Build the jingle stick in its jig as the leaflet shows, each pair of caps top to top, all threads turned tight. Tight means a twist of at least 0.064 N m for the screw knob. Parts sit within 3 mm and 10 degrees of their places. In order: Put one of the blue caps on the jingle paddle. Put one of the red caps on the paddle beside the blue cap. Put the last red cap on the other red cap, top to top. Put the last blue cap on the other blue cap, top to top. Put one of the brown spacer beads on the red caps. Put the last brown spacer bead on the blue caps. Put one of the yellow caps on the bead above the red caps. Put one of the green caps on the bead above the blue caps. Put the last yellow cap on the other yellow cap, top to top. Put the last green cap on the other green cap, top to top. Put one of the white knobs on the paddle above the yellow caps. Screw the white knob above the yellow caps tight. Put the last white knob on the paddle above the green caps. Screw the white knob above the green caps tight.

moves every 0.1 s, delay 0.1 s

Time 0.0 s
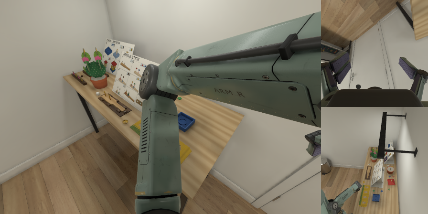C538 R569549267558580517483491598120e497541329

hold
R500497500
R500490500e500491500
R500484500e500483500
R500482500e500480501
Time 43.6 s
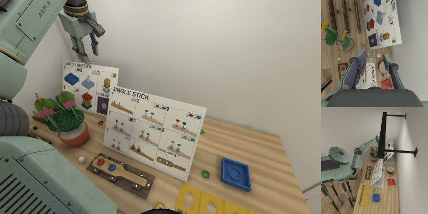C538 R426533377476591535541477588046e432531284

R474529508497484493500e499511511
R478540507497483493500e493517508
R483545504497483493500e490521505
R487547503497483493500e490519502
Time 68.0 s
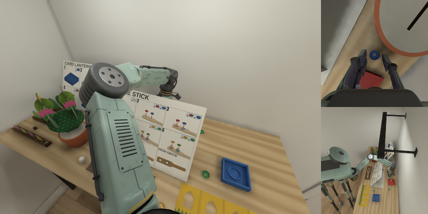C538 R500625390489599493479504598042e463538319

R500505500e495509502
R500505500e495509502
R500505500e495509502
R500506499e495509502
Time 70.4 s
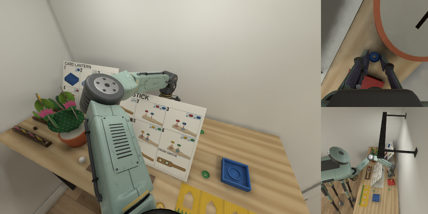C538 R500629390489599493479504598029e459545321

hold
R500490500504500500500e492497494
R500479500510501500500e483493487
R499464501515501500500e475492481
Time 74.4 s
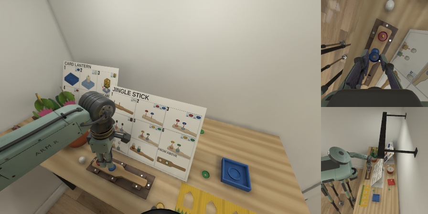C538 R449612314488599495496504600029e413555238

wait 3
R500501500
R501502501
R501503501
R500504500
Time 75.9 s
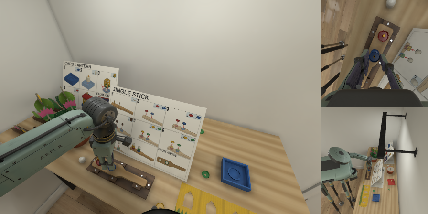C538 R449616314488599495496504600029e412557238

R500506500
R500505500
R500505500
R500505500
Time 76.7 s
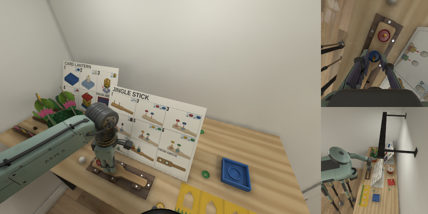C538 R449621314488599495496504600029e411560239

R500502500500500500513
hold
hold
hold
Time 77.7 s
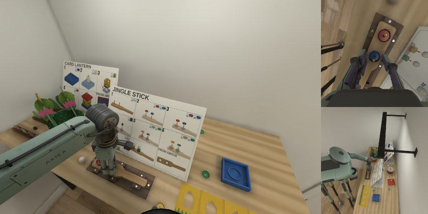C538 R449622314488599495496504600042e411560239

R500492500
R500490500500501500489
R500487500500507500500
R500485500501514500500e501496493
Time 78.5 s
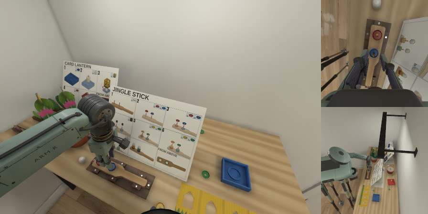C538 R449611315487599501523502597031e412558236

R496486508502517500500
R496487509502517501500
R496489509501518501500
R496491508501518502500
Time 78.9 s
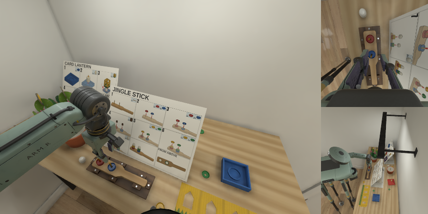C538 R447606318488599506547500588031e412559236

R496492507502517502500
R497493506502517502500
R498494505501518502500
R498496504501518502500e499504496
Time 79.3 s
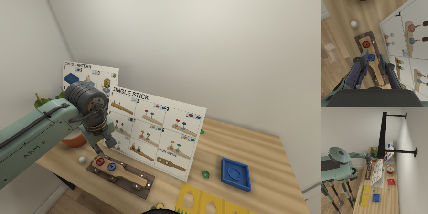C538 R446602321487599512568500573031e411562236

R499497503502518502500
R499498502502516503500
R500499501501510502500
hold
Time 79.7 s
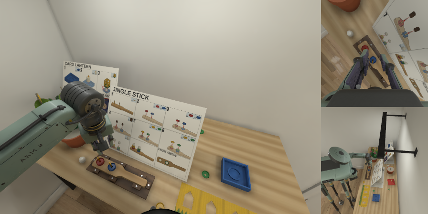C538 R445601322487598517584502554031e411564235

hold
R500500499500500500500
B500502500
R500500500 B499507500
B498512500
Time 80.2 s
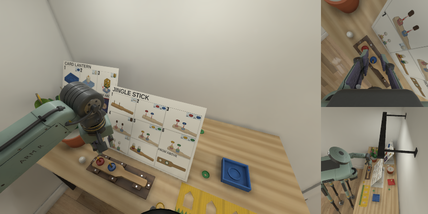C538 R445601322488598517585502553031e411564235

B498517500
B498522500
B497526500
B496530500
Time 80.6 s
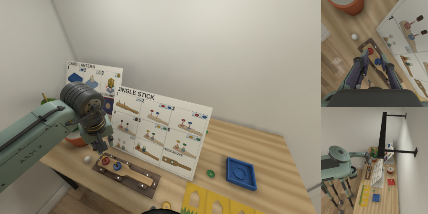C538 R445601322488598517585502553031e411564235

B496533500
B496536500
B495539500
B495542500
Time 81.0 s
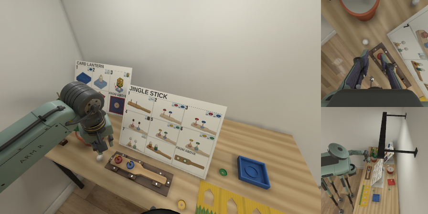C538 R445601322488598517585502553031e411564235

B495543500
B495544500
B494544500
B494544500
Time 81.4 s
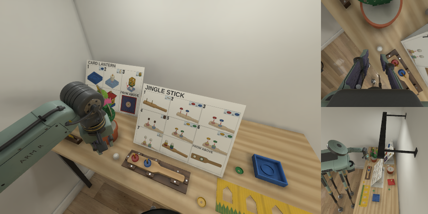C538 R445601322488598517585502553031e409564235

B495544500
B495542500
B495539500
B495538500
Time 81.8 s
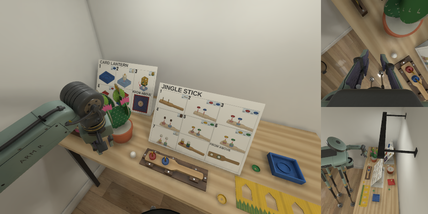C538 R445601322488598517585501553031e411564235

B496534500
B497532500
R500500500 B497528500
B497523500
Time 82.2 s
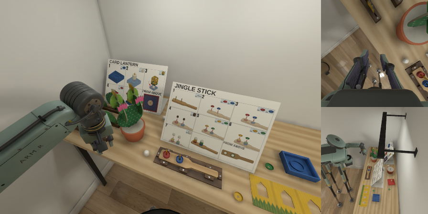C538 R445601322488598517585501553031e411564235

B498518500
B498514500
B499510500
hold
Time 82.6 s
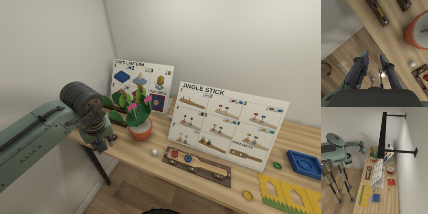C538 R445601322488598517585501553031e411564235

hold
hold
hold
hold
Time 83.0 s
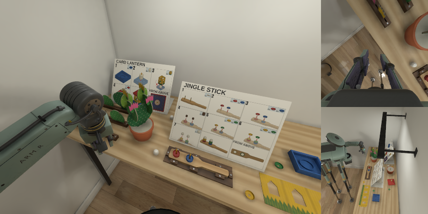C538 R445601322488598517585502553031e411564235

R497494504499504500500e502488499
R493489511498508500500e504478503
R484490522497512501500e502484515
R477495533496515501500e499495527
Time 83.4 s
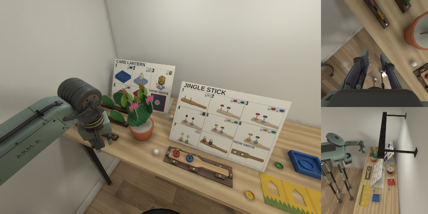C538 R444599324489598516587502548031e412560235

R473501540495517500500e498502534
R471505543495518500500e499504537
R471509543496518501500
R471510543497517501500
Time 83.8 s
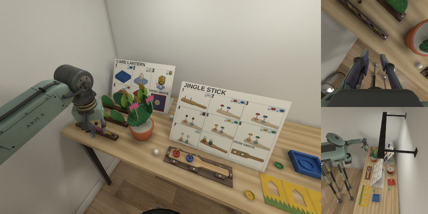C538 R433598340492599511597505526031e411559249

R470512543497518500500
R470513543497518500500e506506538
R471516543497518500500e508506539
R472518541497517500500e510508539
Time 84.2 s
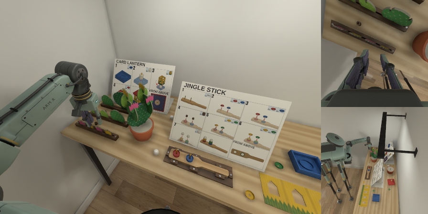C538 R420603357495600507600505500031e412563266

R474522538497517500500e512511538
R476525535498518500500e513512537
R482528527498518500500e512512531
R489527517498517500500
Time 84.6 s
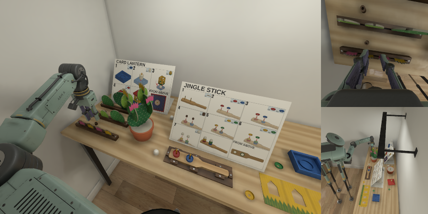C538 R408612373498600503597502474031e417567283

R494521509498514500500
R497514504499510500500
R500508501500506500500
R500504500
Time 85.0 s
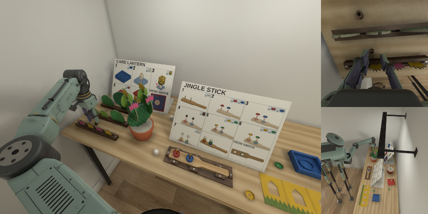C538 R405621378500600500589500455031e420571290

hold
hold
hold
R499502502
R497504503
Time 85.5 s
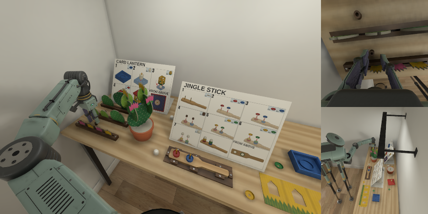C538 R405622378500600500588500453031e420571290

R497508504
R497510503500500500496
R498510502
R499509501
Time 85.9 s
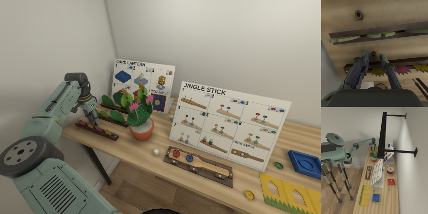C538 R404625379500600500588500453031e421573291

R500507500
R500504500
hold
hold
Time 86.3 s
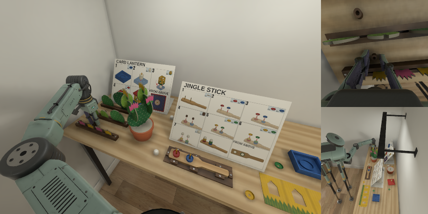C538 R403628380500600500588500453027e421575291

R500500500500500500482
hold
hold
hold
hold
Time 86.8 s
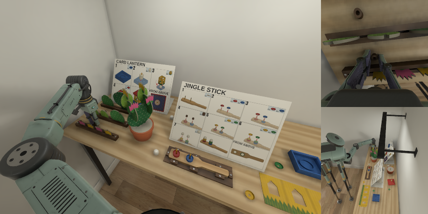C538 R403628380500600500588500453017e421575291

hold
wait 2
R500500500500500500490
hold
hold
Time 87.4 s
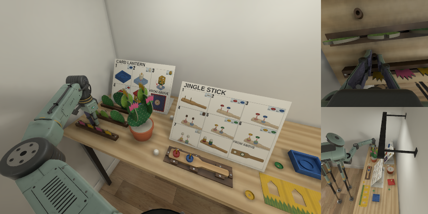C538 R403628380500600500588500453014e421575291

hold
R500499500
R500490500504500502500
R501479499508499505500e490487481
R502465495512499508500
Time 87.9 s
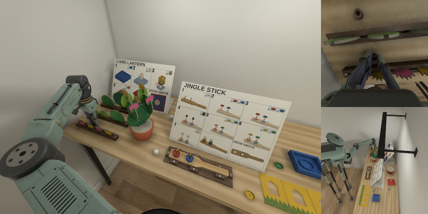C538 R404626380499600502588502453014e420574290

R505457491514499510500
R510454482515499511500
R516457472515499510500
R521467464515500510500e488487442
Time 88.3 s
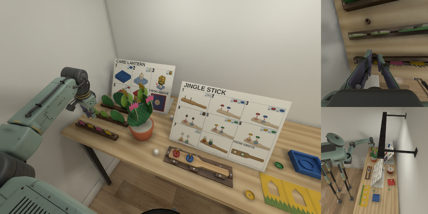C538 R407607374482595524587527458014e413565268

R525476458515500510500
R528486453513499509500
R529493451509499506500e498502447
R529499453502499501500e501499460
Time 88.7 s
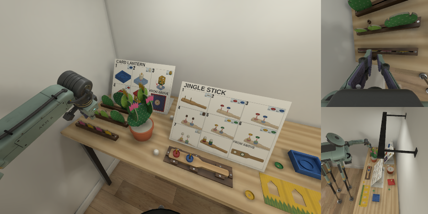C538 R416599359469586541582546466014e410564248

R531502453496499497500e503495470
R535503454491499493500e503494480
R539504457487500490500e502494490
R544504462485500487500e501493501
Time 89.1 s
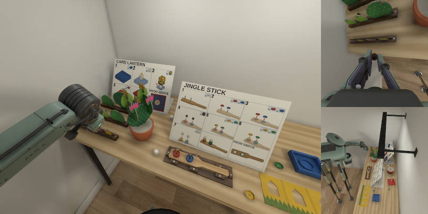C538 R430598339470587540583544466014e411562234

R547504467484500486500e500492510
R551504474484500487500e500490521
R555503480484500487500e500488529
R557502487485499489500e501486538
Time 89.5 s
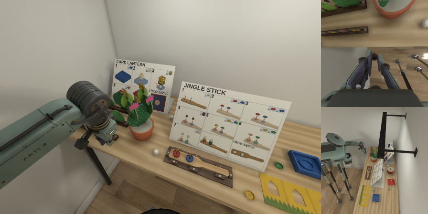C538 R450600325486597521589521460014e412559237

R559501493487499491500e504484546
R558502500490499494500e508483551
R557501505493499496500e512481552
R558501508e516481553
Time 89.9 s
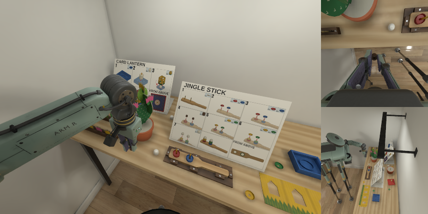C538 R473601322498600503591504459014e413552254

R557502509500500498500e519486552
R557504510503500498500e519500555
R557506511504499498500e522502555
R551510510503499498500e524504550
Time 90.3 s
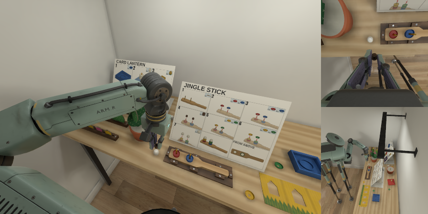C538 R501602326500600503592502460014e423546283

R543512508e522512546
R530514505498499499500e518515537
R516514503496499500500
R507511501496500500500
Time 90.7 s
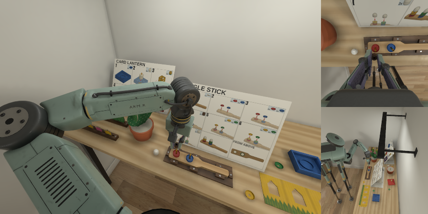C538 R515607329500600503592501461014e430549297

R502508500
R500505500
R500503500
hold
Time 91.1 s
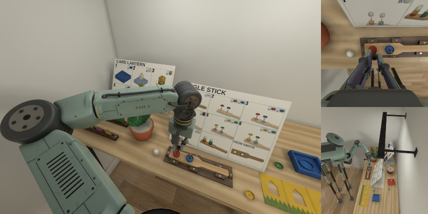C538 R517611329500600500592500461014e431551300

hold
hold
R498500501
R496500502
R496500503
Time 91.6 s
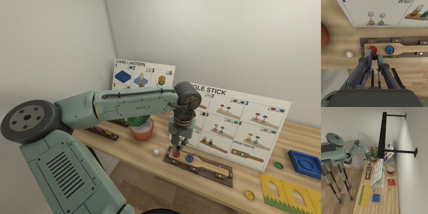C538 R517611329500600500592500461014e431552300

hold
R499502501
R500504500
R500505500
